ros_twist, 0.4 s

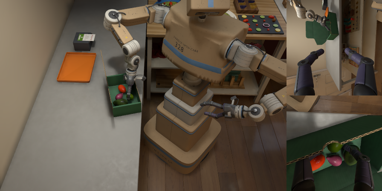R 417 -168 29, 28 11 -95, 74 61 28, 49, tips 0 -33 146, 0 33 147. L 325 272 190, 29 -88 -37, -28 29 -91, 57, tips 0 37 146, 0 -36 147. Base. Camera 1120 588 1219, -48 -44 -76, -67 74 0

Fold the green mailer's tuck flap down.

right_twist: {linear: {x: -0.044, y: -0.016, z: 0.160}, angular: {x: 0.00, y: 0.00, z: 0.00}}
right_gripper: {position: 0.053}
right_thumb: {thumb_x: 0.000, thumb_y: -0.007, thumb_z: 0.000}
right_index: {index_x: 0.000, index_y: 0.007, index_z: 0.000}
left_twist: {linear: {x: 0.000, y: 0.000, z: 0.000}, angular: {x: 0.00, y: 0.00, z: 0.00}}
left_gripper: {position: 0.057}
left_thumb: {thumb_x: 0.000, thumb_y: 0.000, thumb_z: 0.000}
left_index: {index_x: 0.000, index_y: 0.000, index_z: 0.000}
cmd_vel: {linear: {x: 0.000, y: 0.000}, angular: {z: 0.000}}
